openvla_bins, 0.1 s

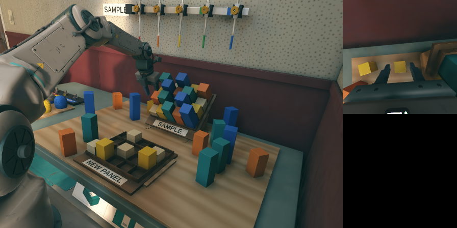R -89 -96 1009, 16 74 66, 83 26 -49, 54. Base. Camera 408, 7 -92 -38

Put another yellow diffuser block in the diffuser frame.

128 129 129 128 128 128 125 128 128 128
